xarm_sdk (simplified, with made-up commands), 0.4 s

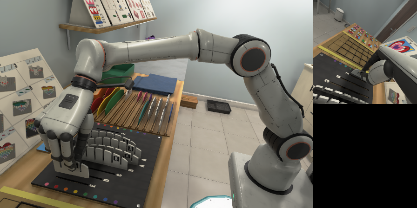R 669 319 908, 0 8 -100, 2 100 8, 0, tips 22 56 176, 24 75 178, 9 64 89, -14 61 80, -31 59 73. Base. Camera 408 641 1302, 17 -87 -46, -96 -25 12
arm.set_servo_cartesian([669.2, 319.0, 908.4, 175.3, -0.2, 178.9])
arm.set_gripper_position(0)
arm.move_thumb(21.8, 55.9, 176.1)
arm.move_index(24.0, 75.3, 178.2)
arm.move_middle(9.1, 64.3, 89.1)
arm.move_ring(-14.0, 61.2, 79.7)
arm.move_little(-30.9, 59.4, 72.6)
base.move(0.0, 0.0, 0.0)

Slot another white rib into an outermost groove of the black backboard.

arm.set_servo_cartesian([669.7, 318.1, 908.1, 175.3, -0.2, 178.9])
arm.move_thumb(24.7, 70.9, 171.0)
arm.move_index(26.3, 60.9, 173.3)
arm.move_middle(9.1, 64.2, 89.0)
arm.move_ring(-14.2, 61.5, 79.4)
arm.move_little(-30.3, 59.4, 72.6)
base.move(0.0, 0.1, 0.0)
